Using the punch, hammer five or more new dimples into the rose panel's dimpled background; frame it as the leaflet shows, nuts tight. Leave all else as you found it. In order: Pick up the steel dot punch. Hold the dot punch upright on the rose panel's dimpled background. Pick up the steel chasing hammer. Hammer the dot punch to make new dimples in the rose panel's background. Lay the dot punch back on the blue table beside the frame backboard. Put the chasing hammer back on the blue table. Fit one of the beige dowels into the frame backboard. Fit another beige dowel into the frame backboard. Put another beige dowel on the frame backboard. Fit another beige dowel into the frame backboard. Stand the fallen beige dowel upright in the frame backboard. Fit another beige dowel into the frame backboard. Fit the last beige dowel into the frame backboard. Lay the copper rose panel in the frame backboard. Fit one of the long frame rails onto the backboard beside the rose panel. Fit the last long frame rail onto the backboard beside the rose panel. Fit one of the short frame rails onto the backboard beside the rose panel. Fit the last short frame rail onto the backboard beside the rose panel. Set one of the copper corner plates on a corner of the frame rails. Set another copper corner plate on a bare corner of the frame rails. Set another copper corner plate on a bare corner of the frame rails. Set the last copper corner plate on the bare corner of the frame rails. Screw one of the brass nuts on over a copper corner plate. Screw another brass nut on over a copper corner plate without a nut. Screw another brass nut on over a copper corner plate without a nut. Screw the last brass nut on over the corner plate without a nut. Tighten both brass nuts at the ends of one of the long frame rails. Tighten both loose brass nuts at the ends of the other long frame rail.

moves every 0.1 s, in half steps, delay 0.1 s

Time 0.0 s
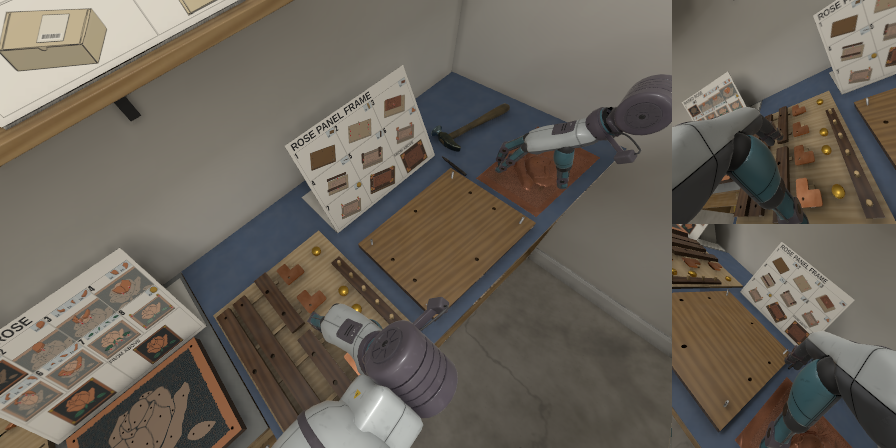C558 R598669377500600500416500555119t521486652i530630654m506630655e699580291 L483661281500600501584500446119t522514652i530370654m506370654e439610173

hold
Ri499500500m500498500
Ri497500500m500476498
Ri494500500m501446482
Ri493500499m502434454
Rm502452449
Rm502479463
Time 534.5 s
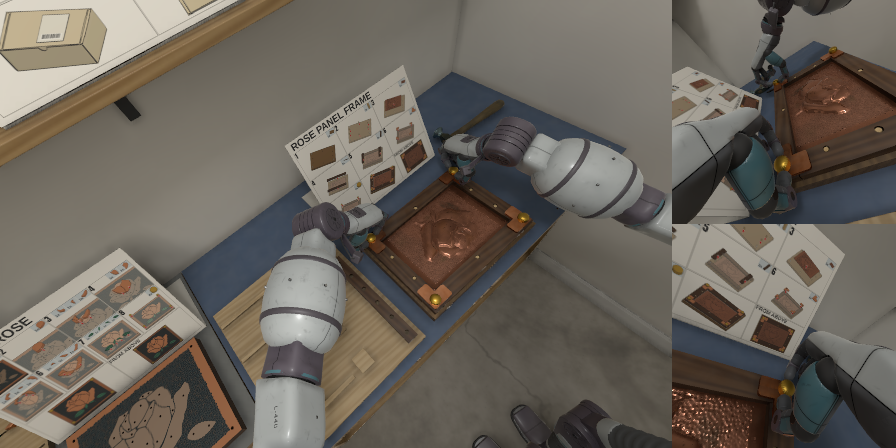C558 R560691404499600505453495588013t524534633i527581634m509554584e667659316 L493691353502600503444504417014t524467633i526418635m509446583e465618222

R501498504500458503500i499501501m500500507 L500498500504456499500m500500508
R501500502498484504500m500500505 Lm500500506
Lm500500505
Rm500500502
R500500500500496500500 L500502500500496500500e505512494
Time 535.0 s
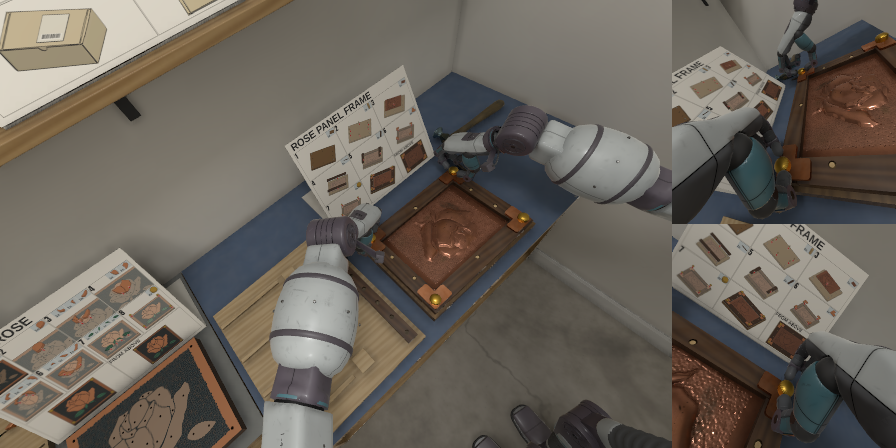C558 R559690405497600504437495578014t524534633i526582635m509554592e672655319 L493690353502600505461505408015t524466633i526417635m509445592e467622217

R500500500500474500500 L502502499500472500500e522544479
R498502501500446500500 L500502497500446500500e545576467
R501500504498432501500 L500500497501432502500
R501498504498426501500 L499498498500424503500
R500500503498420501500 L499502498500420503500e558566497
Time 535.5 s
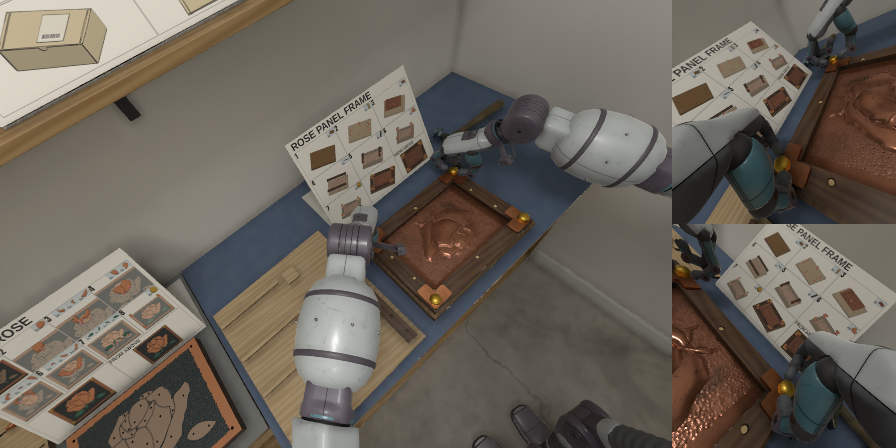C558 R559690405497600503409496540014t524534633i526582635m509554592e677646329 L493690353500600505508505400015t524466633i526417635m509445592e476637211

R497502502498418501500 L499502498501418502500
R496500501497416502500 L500500500500414503500
R494498499496412501500 L502498499501412504500
R496498501497408500500m500500501 L504500499499408506500e581552560
R497500500500402500500 L503500500498402504500
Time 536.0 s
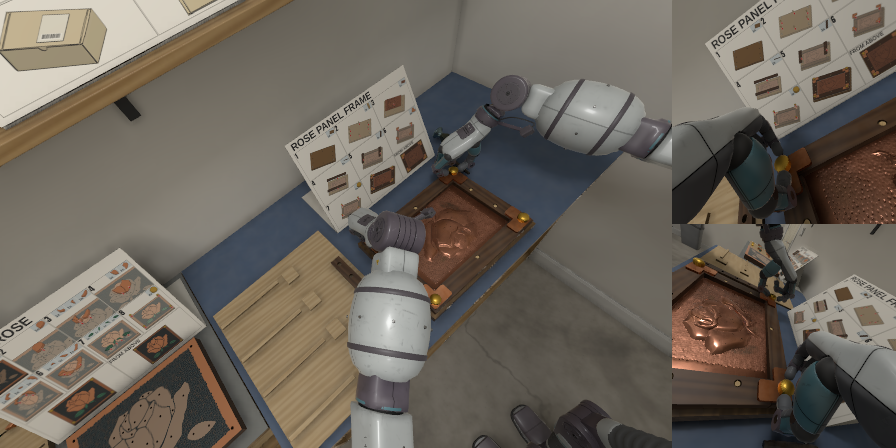C558 R558691405496600499408495462014t524534633i526582635m509554592e663634342 L492691352497600504577505437015t524466633i526417635m509445592e496654219

R496500498499408498500t500502500i500498500 L503498500498406504500t500498500i500502500
R496496498499442498500t500505500i500495500 L504498499498440504500t500495500i500505500
R499496498498486497500 L502498499498486504500
R503500498498540497500t501500500i500500499m500500499e549520489 L499500498500542503500t500501500i500499500e456484463
R502498499499582498500t501501499i501498498m500500497 L497500500500584503500t501499499i500500499m500500499
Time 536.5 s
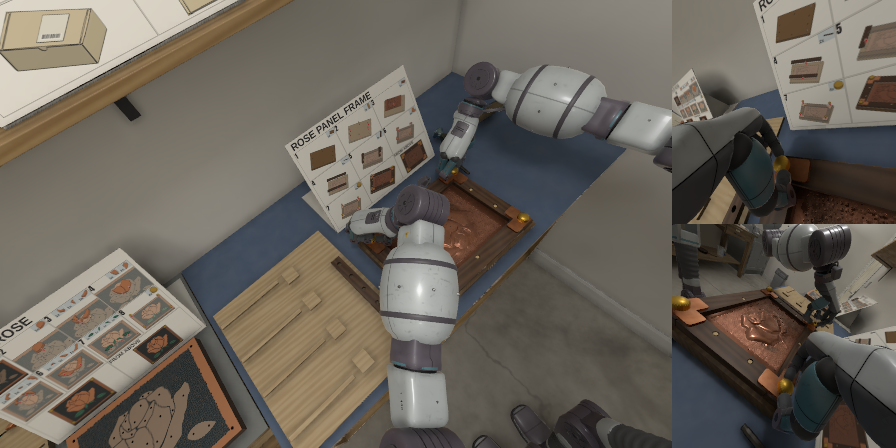C558 R558690405497600497424495436010t524536633i526579635m509554593e652628346 L493691352495600502593505463011t524464633i526420635m509445592e505657227

R503500498500596500500t501504498i501496498m500499496 L497498500500596500500t501497498i501503498m500500496
R502498499501594502500m500500496 L498496501500594497500t501494498i501505498e413450432
R503498500501588502500t501506498i501495499m500500496e579550449 L498498504500590497500m500500496
R503498500502584503500t501507498m500500496 L497498502503584498500t500495499i501506499m500500496
R502500499502582503500m500500496 L498498501502580496500m500500496
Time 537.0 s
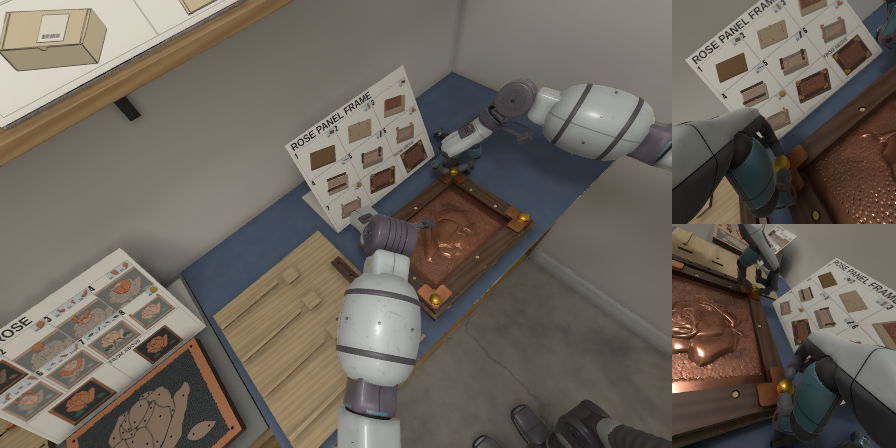C558 R559691405497600500401497514009t524537633i527578635m509554587e675641335 L493691352496600504534505406009t525463632i526421634m509445587e483645212

R500498500502578503500i500495498m500500496 L497498502502578496500m500500496
R500498500501574502500m500500496 L497500502502576496500t500494498i501506498m500500496
R499498498503572500500m500500496 L497500502502572496500m500500496
R500500500503572500500 L500500503499570496500m500500496
R500498500502572499500m500501498 L500498503499570496500e479454543
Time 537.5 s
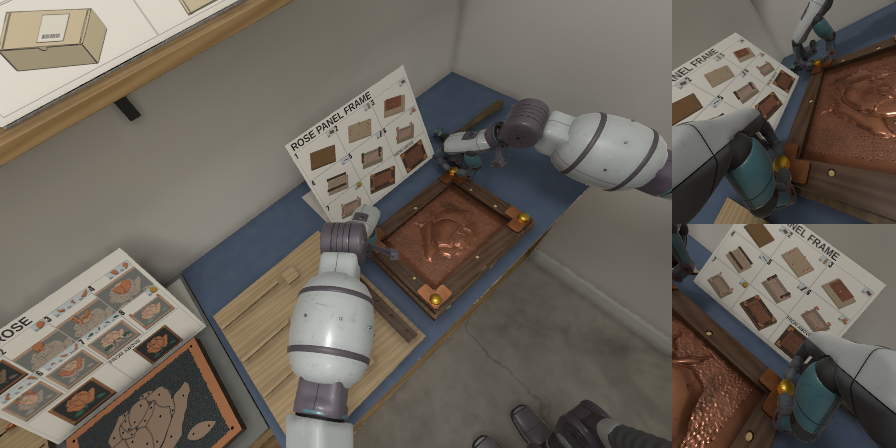C558 R560691405496600503433495574009t524537633i526578635m509554580e676652323 L493691353500600505467505406009t525463633i527422635m509445580e471630215

R499498498502572499500 L500500503500572497500
R499498498502572499500m500502498 L500500503499574498500
R499500498500580497500 L501500502499580498500e511480579
R499500498502588496500 L502500503499586498500
R499500498502596496500 L502500503499594498500
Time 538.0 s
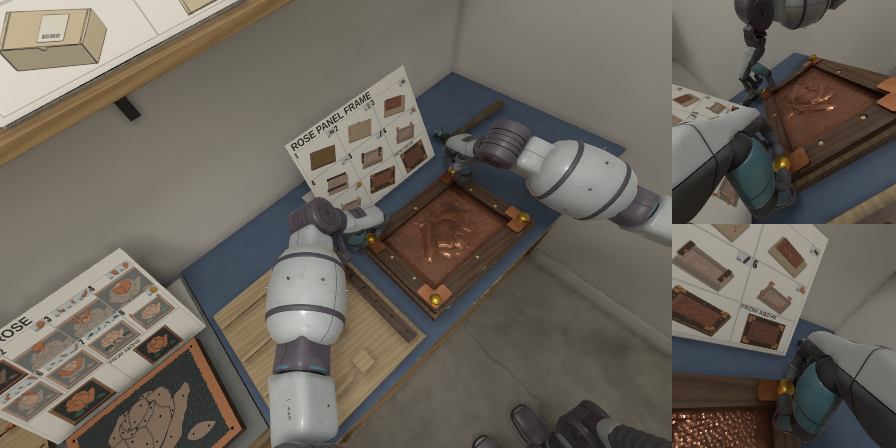C558 R560691404499600504499496600010t524537633i526578635m509556578e656662312 L493691353504600503413505451009t525463633i527422635m509445579e472624232

R499498498502606496500 L504500502497604500500e544462631
R498498497500612497500 L504500502497612500500
R496500498499616496500e347460501 L504498502497616502500
R496498498501600494500t501504498i500497499 L506498501497600502500t500497499i500504498m500499500
R497498500501556494500t500501500i500499500 L504498502496556501500t500499500i500501500m500499500
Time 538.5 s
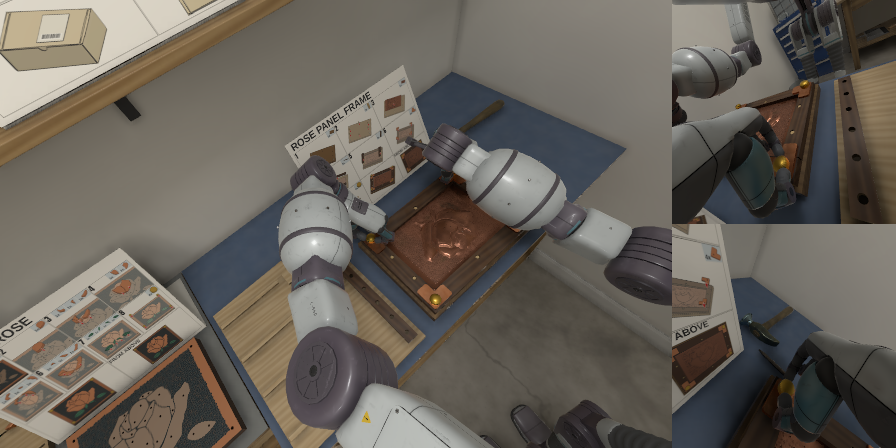C558 R560691403503600503582496556010t523536633i526578635m509556578e619657308 L494691353505600499411505545009t525463633i526422635m509445579e486614264

R500498500499502496500t501500500i500501500 L503498500497502502500t499500500i500499500m500501500
R501498502500440497500t501499500 L500498500500442503500t499500500m500501500e464518444
R504498502502400499500t501499500i500501500 L498500501498400501500t500501500i500499500
R503498500501386502500t500498500i500501500e652536505 L497498500500384500500i500498500e433542368
R503498500500388503500t499498500i499502500 L496498498502386499500t501502500i500498500
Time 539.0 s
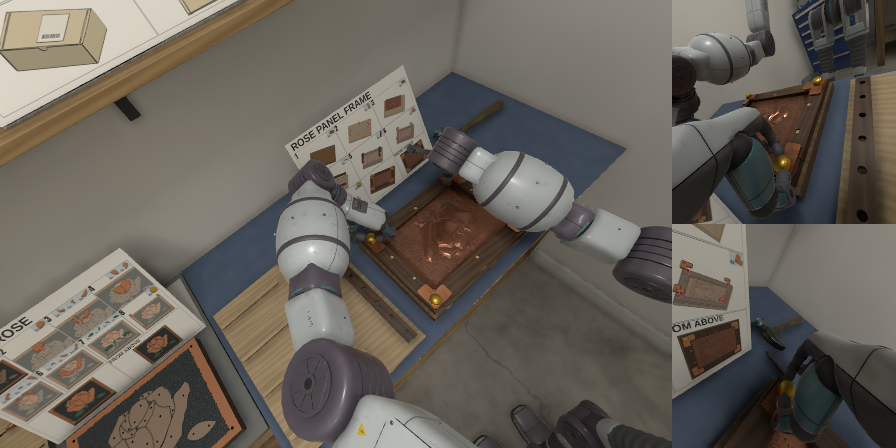C558 R560691404503600505541494591013t524534633i526580635m509556578e638662308 L494691353504600499400503492012t524465633i526420635m509445579e478619249

R502498503500396503500t499498500i500502500 L496496498504396499500t501502499
R501498504500404503500t500499500i500502500m500499504e621486530 L497496500504406499500
R500498503501410504500t500501500m500499507 L499498498506412498500t499500500i500499500m500500504
R500500503499416506500m500500507 L499502498506418498500t499499501m500500507e489524414
R500500503498420504500m500500508 L500500497504422499500i499499500m500501509e518554427
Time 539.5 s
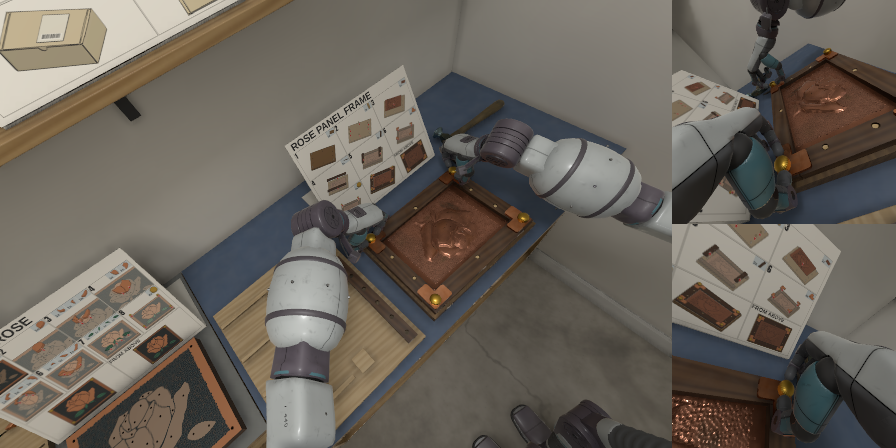C558 R560691405500600506456495590015t524533633i526582635m509555584e668658317 L493691353502600503442504418014t524466633i526418635m509446583e469625221

R500496503498422504500m500500507 L502498499504424499500m500500508e544580438
R500500503498424504500t501500500m500499506 L500502497503424500500m500500506e547576453
R500500503498426504500 L499500498501424502500
R498496504497426502500 L497498500501424502500
R498498504497422502500e489456545 L499500498501422502500m500500501
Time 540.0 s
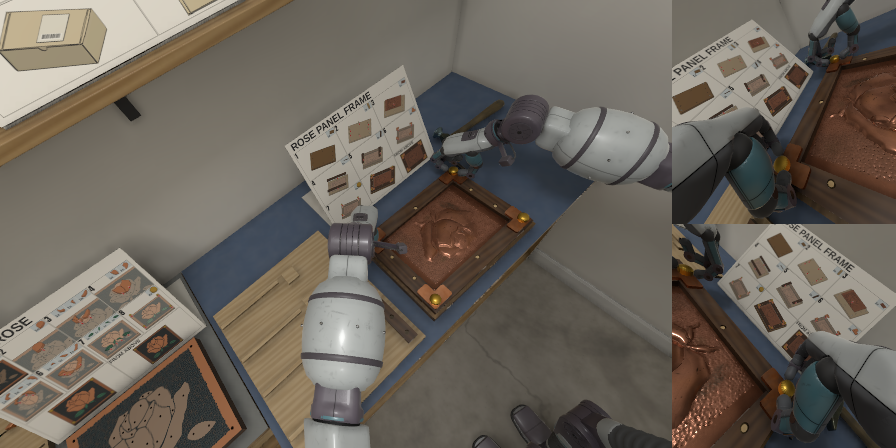C558 R559691405497600503408496539014t524534633i526582635m509554592e679644331 L492690353501600505509505401014t524466633i526417635m509446592e481642211

R497498502497420502500 L502502499501420504500
R496500501497418502500e454456549 L502500499501416504500
R497498502498414501500 L502500499500414503500
R498498501497408500500 L502500499498410504500
R494498499497402500500 L503500500498402504500
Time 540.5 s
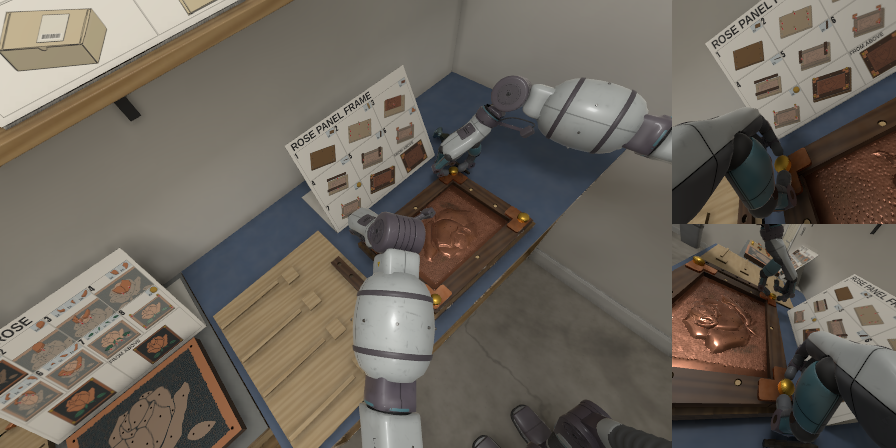C558 R559691405496600499408496462014t524534633i526582635m509554592e665633343 L492691352498600504577505437014t524466633i526417635m509446592e501658219

R493496498497408500500t500502500i500498500m500500501 L504500499498406504500i500502500
R496496498499442498500t499505500i500495500 L504498499498440504500i500505500e555508561
R497498500499486498500 L503498500498486504500
R500498500499540498500t500500499i500501500 L497498500498542504500t500499500i500501500
R502500499499582498500t500501499i500499499m500500498 L499500498498584501500t500496499i500501499m500500499
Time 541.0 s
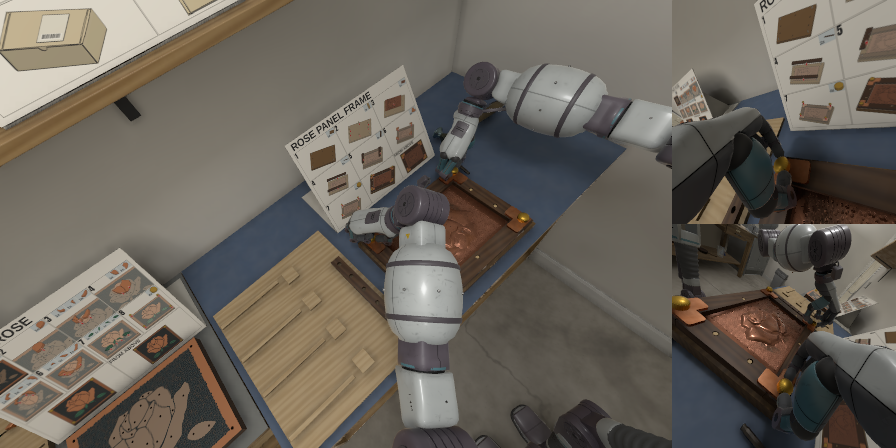C558 R558691405496600497424495436011t524536634i526579635m509554593e653627347 L492691352495600502593506463012t524466634i526421635m509446592e510661227

R503498498500594500500t501504498i501497498m500499496 L499498498500596500500t501494498i501503498m500501496e408466421
R503496500501590502500t501505498i501495498 L498496501502590499500t501494498i501505498
R501496502501586502500t501506498i501494498m500500496e583542457 L498498504502586499500m500500496
R502498499501582502500t501506498m500500496 L500500503502582496500t500494498i501506498m500500496
R502500499502580503500m500500496 L498498501502578496500m500500496
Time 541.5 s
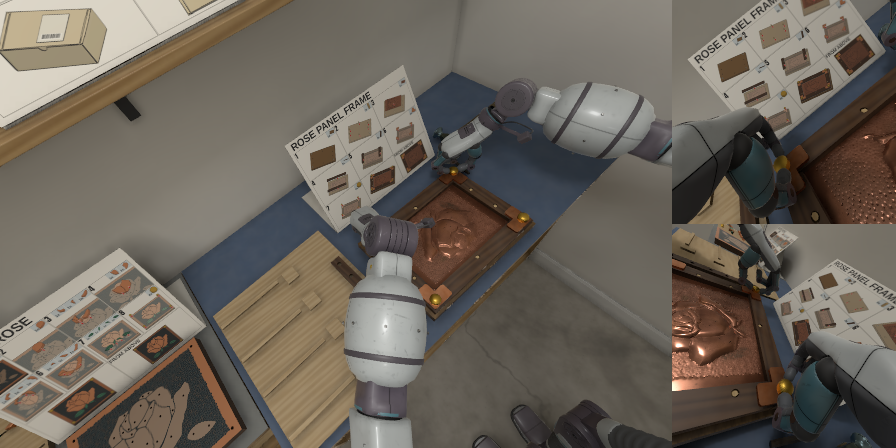C558 R559691405497600500401497513009t523537633i526578634m509554587e676639336 L492691352496600504536505407009t525463633i526422635m509446587e488650212

R502498499502578503500m500500496 L497498502502578496500m500500496
R500498497501576502500m500500496 L498498504500576497500m500500496
R499500498501574502500m500500496e485550449 L498498504500574497500m500500496
R499500498503574500500 L500498503501574494500
R500500497502574499500m500501497 L500498503499576496500m500499498e473452544
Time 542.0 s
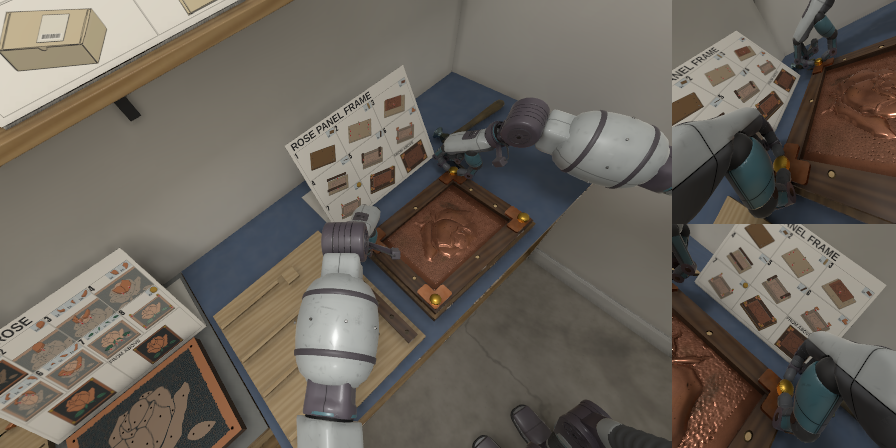C558 R560691405496600503433495574009t523537633i526578635m509554581e677650324 L493691353500600505467505406009t524463633i526422635m509447581e475635214

R499500498502574499500 L500500503500576497500
R499498498503576498500 L501498504500576497500e497468567
R499498498502584496500m500501499 L502498503499582498500m500498499
R499498498500592497500 L502498503499590498500
R498500497500600497500e376514472 L504500502497600500500
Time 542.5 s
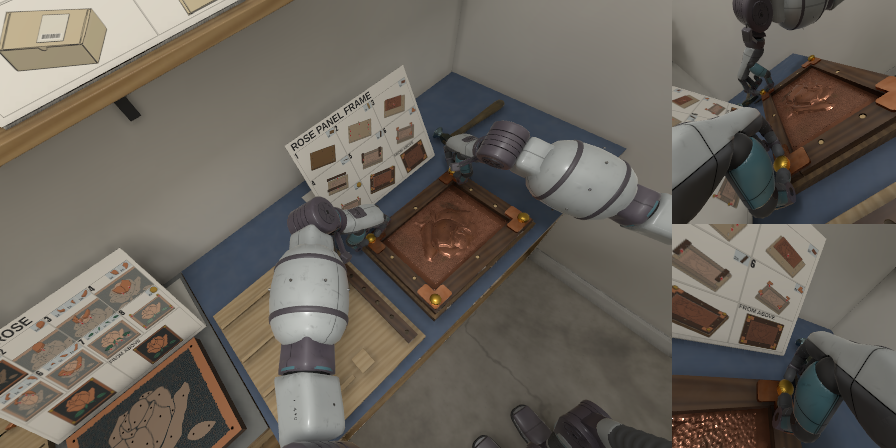C558 R560691404499600504502496600010t523536633i526578634m509555579e656661312 L493691353504600503412505453009t524463633i526422635m509444579e475627233

R496500498501608494500 L504500502497610500500
R496498498501614494500 L504500502497614500500e553446644
R496498498501616494500 L506498501496616501500
R496498498501592494500t501503499i500498499e380456509 L506496501496592501500t500498500i500503499
R497498500499548496500t501500500i500499500 L504498502496548501500t500499500i500500501
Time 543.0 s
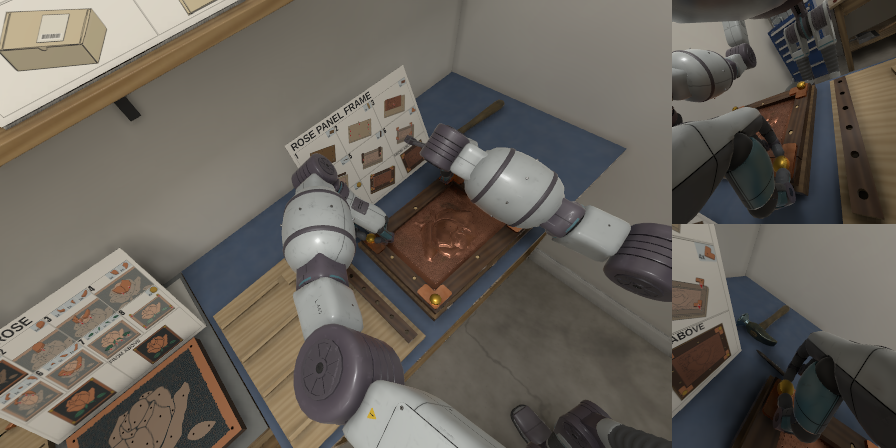C558 R560690403503600503583496555010t523537633i526578634m509556579e620656309 L494691353505600498412505547010t524463633i526422635m509444579e488615265

R500498500500488497500t500499500i500500499 L503498500497488502500t499500500i500499500
R501498502500430497500t500499500i500501500 L501498502500430503500t500501500i500499500
R504500502502396499500t500498500e636540502 L499500498500394500500i500499499e438544384
R504496502501384502500i500501500 L496498498502384499500t501501500i500499500
R504496502500388503500t500498500i500501500 L497496500502388499500t501502500i500498500
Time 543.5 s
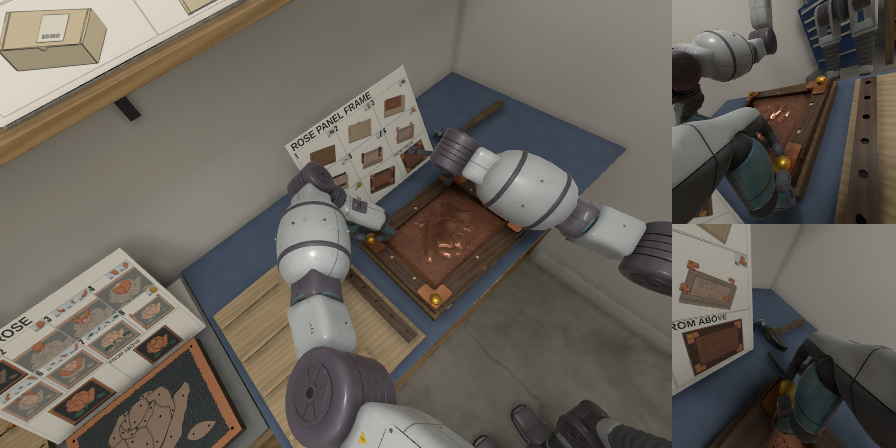C558 R560691404503600505537494593013t523534633i526579634m509556579e642661311 L493691353504600499401504488013t524465633i526419635m509444579e479622247

R501498502500396503500e633492526 L499496498503396498500
R500500503500402503500i500501500 L497498500504404499500
R500500503498410504500t500501500 L499500498504410499500e483528399
R500498503498414504500i500501500m500499505 L502498499506416498500t500499500i500499500m500501506e513556413
R501496504498430504500i499502500m500498508 L502498499506430498500m500500507e537572436
